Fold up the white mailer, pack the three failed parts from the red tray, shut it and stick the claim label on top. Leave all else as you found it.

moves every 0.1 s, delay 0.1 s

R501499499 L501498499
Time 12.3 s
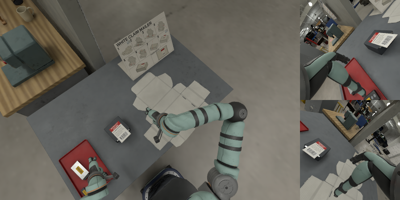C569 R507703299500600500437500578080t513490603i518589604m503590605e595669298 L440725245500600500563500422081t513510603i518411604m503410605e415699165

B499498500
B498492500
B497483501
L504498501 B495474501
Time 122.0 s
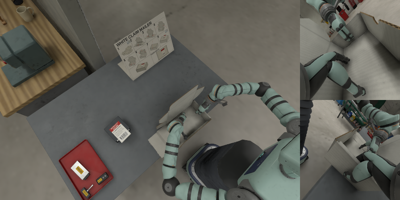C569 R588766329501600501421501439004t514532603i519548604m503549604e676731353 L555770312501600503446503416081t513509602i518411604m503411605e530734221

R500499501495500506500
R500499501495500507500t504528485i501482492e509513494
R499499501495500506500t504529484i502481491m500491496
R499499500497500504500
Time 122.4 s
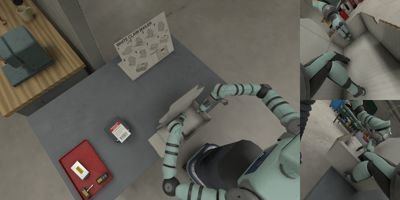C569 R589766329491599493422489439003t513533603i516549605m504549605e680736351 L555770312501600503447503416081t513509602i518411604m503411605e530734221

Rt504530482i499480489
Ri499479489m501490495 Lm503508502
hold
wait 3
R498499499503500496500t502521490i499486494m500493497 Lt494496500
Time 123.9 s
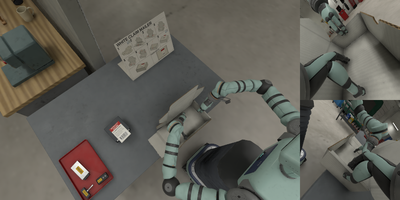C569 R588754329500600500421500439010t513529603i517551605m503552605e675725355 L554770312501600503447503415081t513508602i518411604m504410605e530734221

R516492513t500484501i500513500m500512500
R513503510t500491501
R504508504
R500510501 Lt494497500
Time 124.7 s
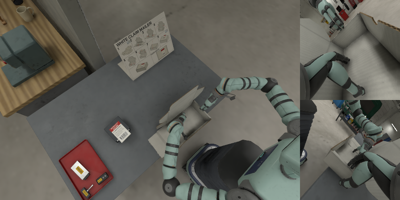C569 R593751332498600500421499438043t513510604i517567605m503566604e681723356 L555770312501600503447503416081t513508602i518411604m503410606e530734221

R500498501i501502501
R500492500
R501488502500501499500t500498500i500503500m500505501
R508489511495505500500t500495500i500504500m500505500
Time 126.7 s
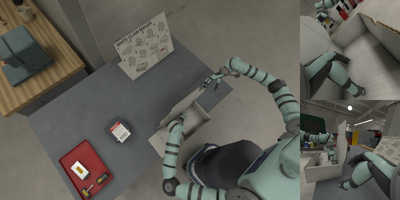C569 R600741360477569431403475507055t513505604i518573606m504573605e695726355 L555770312501600503447503415081t513508602i518411604m504410605e530734221

R481498507486512501500 Lm502508503
R479498506486512501500
R478496505487512501500
R476496503487513501500
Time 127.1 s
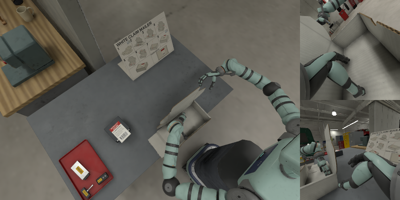C569 R592740364464552423407478529055t513505604i518573606m504573605e690732353 L554770312501600503447503416081t513508602i518411604m504410605e530734221

R475496502488513501500
R473496501488513501500
R473496499489513500500
R483497499494509500500
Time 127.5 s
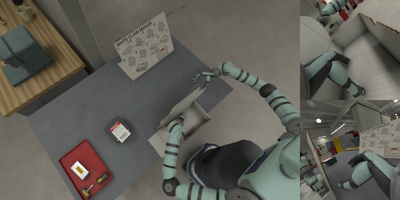C569 R580738365448536422415485550055t513505604i518573606m504573605e686734352 L554770312501600503446503416081t513508602i518411604m503410605e530734221

hold
hold
Lm502508502
hold
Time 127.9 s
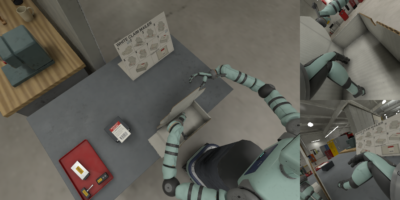C569 R576737365442532425419487557055t513505604i518573606m504573605e685735352 L554770312501600503446503416081t513508602i518411604m503410605e530734221

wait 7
Lm503508501
hold
hold
hold
hold
Lm503508503
hold
hold
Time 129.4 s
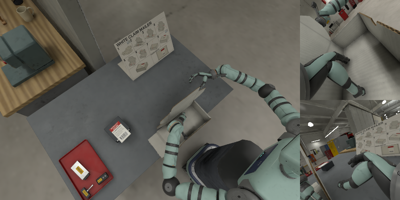C569 R576737365442532425419487557055t513505604i518573606m504573605e685735352 L555770312501600502446503416081t513508602i518411604m504410605e530734221

hold
hold
hold
Lm502508503
hold
hold
R499500500
hold
hold
hold
Lm502508502
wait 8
R500500491 Lm503508501
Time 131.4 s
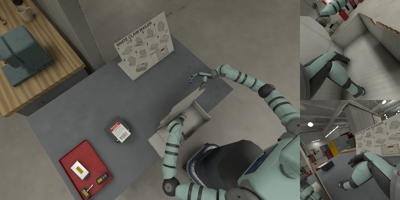C569 R576737365442532425419487557055t513505604i518573606m504573605e685735352 L555770312501600503446503416081t513508602i518411604m503410605e530734221

R502500482
R506499482
R509500484
R509499484
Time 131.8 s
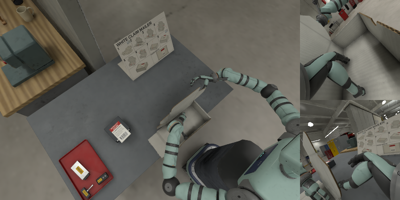C569 R578737358442532425419487557055t513506604i518573606m504573605e689735352 L555770312501600502446502416081t513509602i518411604m503410604e530734221

R507499482 Lm502508503
R503499480
R500499478
R496499477
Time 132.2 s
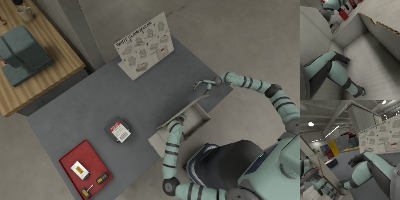C569 R581737350442532425419487557052t512508604i518573606m504573605e695735352 L555770312501600503446503416081t513509602i518411604m503410605e530734221

R492499477t502497500e497495503
R487498478e492493504
R483499481t502501500i499499499m500497500e487494504
R482500484t502504500i499499500m500499500e484495504
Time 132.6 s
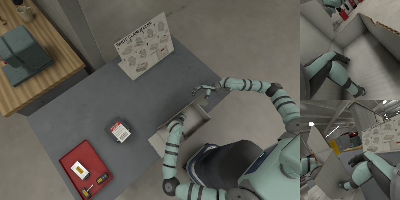C569 R577736341442532425419487557054t511506604i518573606m504573605e694733353 L555770312501600503446503416081t513509602i518411604m503411605e530734221

R483500487t502515499i499493500m500496500e484495503
R485500491t502518498i500490499m500494499e487496502 Lt496497501
R489500495t501509500i500495500m500497500e489498501
R491500497500500500500i500497500m500496500e492499501 Lm503507503
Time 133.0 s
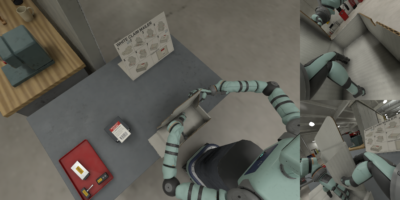C569 R571737336442532425419487557033t513520603i517564605m504567605e688730354 L555770312501600503446503416081t513509602i518411604m503411605e530734221

R492500498t500494501m500498500
R493500498t500501500i500497500m500499500
R494500499t501513497i500491498m500497499 Lt496497500
R494500500t503528492i500483496m500492499
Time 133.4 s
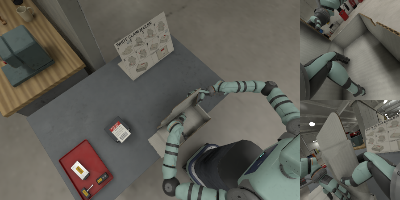C569 R568737335442532425419487557034t512517604i517562605m504565605e685730354 L555770312501600503446503416081t513508603i518411604m504411606e530734221

R495500500t504533486i500479493m500490497
R496500500t503524489 Lm502507502
R496500501t502518492i499481493m500491498
R495500500
